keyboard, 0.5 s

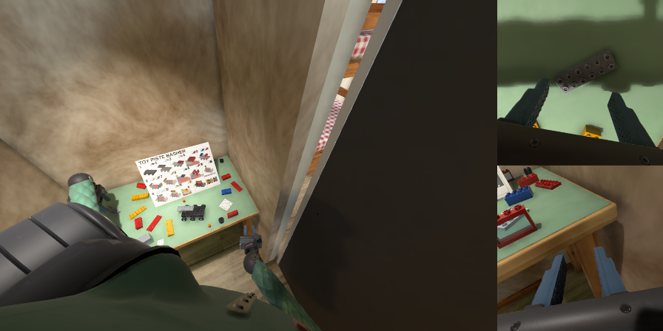R 6 919 411, -8 33 94, 100 5 6, 35. L -813 839 509, 0 100 0, -40 0 92, 72. Base. Head 25 45. Camera 912, 0 71 70, 100 0 0

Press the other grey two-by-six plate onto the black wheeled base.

L> d7 f4 s3 e38 x30
